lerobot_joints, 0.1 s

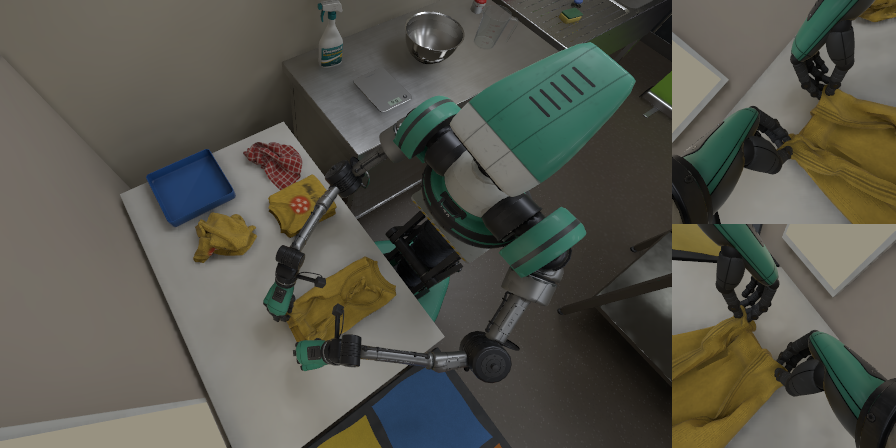R joints 48 18 -40 76 42 -66 5, 602 -56 875, -6 8 -99, 87 49 -1, 0, tips 19 45 121, 23 60 126, 5 56 126, -13 51 122, -27 53 110. L joints 59 29 -60 78 55 -56 16, 601 71 874, -6 -9 -99, -89 45 1, 1, tips 16 -43 122, 21 -59 126, 5 -58 125, -12 -52 121, -28 -54 109. Torso joints 291. Base. Camera 629 162 1916, -28 -34 -90, -83 55 5
{"right_j1.pos": 48.0, "right_j2.pos": 18.0, "right_j3.pos": -39.9, "right_j4.pos": 76.4, "right_j5.pos": 42.1, "right_j6.pos": -65.8, "right_j7.pos": 4.6, "right_grip.pos": 0, "right_thumb_x.pos": 19.1, "right_thumb_y.pos": 45.0, "right_thumb_z.pos": 121.5, "right_index_x.pos": 23.5, "right_index_y.pos": 60.4, "right_index_z.pos": 126.0, "right_middle_x.pos": 4.9, "right_middle_y.pos": 56.1, "right_middle_z.pos": 125.6, "right_ring_x.pos": -12.6, "right_ring_y.pos": 50.8, "right_ring_z.pos": 122.0, "right_little_x.pos": -27.4, "right_little_y.pos": 53.0, "right_little_z.pos": 109.6, "left_j1.pos": 58.7, "left_j2.pos": 29.0, "left_j3.pos": -60.2, "left_j4.pos": 77.8, "left_j5.pos": 54.8, "left_j6.pos": -56.1, "left_j7.pos": 15.9, "left_grip.pos": 1, "left_thumb_x.pos": 16.4, "left_thumb_y.pos": -42.6, "left_thumb_z.pos": 121.7, "left_index_x.pos": 20.8, "left_index_y.pos": -59.1, "left_index_z.pos": 125.5, "left_middle_x.pos": 4.7, "left_middle_y.pos": -58.0, "left_middle_z.pos": 125.1, "left_ring_x.pos": -12.5, "left_ring_y.pos": -52.1, "left_ring_z.pos": 121.4, "left_little_x.pos": -27.9, "left_little_y.pos": -54.3, "left_little_z.pos": 109.2, "t1.pos": 291.4, "forward.pos": 0.0, "left.pos": 0.0, "turn_left.pos": 0.0}

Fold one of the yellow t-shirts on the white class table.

{"right_j1.pos": 47.8, "right_j2.pos": 18.5, "right_j3.pos": -39.7, "right_j4.pos": 77.7, "right_j5.pos": 42.1, "right_j6.pos": -66.6, "right_j7.pos": 5.1, "right_grip.pos": 0, "right_thumb_x.pos": 19.5, "right_thumb_y.pos": 67.1, "right_thumb_z.pos": 110.2, "right_index_x.pos": 20.3, "right_index_y.pos": 40.1, "right_index_z.pos": 117.7, "right_middle_x.pos": 5.0, "right_middle_y.pos": 46.7, "right_middle_z.pos": 121.1, "right_ring_x.pos": -12.6, "right_ring_y.pos": 50.7, "right_ring_z.pos": 122.0, "right_little_x.pos": -27.4, "right_little_y.pos": 53.8, "right_little_z.pos": 109.6, "left_j1.pos": 58.7, "left_j2.pos": 29.7, "left_j3.pos": -60.0, "left_j4.pos": 79.4, "left_j5.pos": 54.6, "left_j6.pos": -56.8, "left_j7.pos": 16.7, "left_grip.pos": 0, "left_thumb_x.pos": 18.7, "left_thumb_y.pos": -66.5, "left_thumb_z.pos": 109.7, "left_index_x.pos": 19.8, "left_index_y.pos": -40.1, "left_index_z.pos": 117.6, "left_middle_x.pos": 4.9, "left_middle_y.pos": -48.7, "left_middle_z.pos": 120.8, "left_ring_x.pos": -12.5, "left_ring_y.pos": -51.8, "left_ring_z.pos": 121.2, "left_little_x.pos": -27.8, "left_little_y.pos": -54.2, "left_little_z.pos": 109.2, "t1.pos": 291.4, "forward.pos": 0.0, "left.pos": 0.0, "turn_left.pos": 0.0}
